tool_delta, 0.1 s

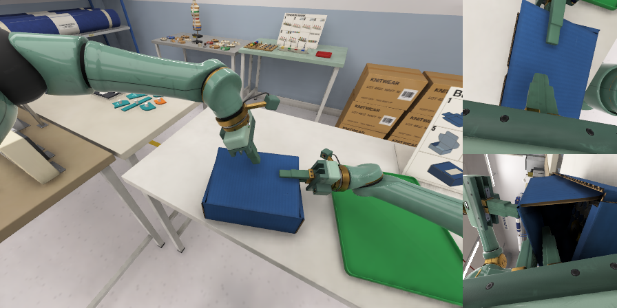R 140 373 304, -99 4 10, 7 95 31, 9. L 62 328 322, 43 90 -2, -17 5 -98, 0. Base. Head 7 44. Camera 1290, 0 69 72, 100 0 0

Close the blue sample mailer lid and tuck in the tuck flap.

R500500500501500501495 L488538517511499506501 B500500500
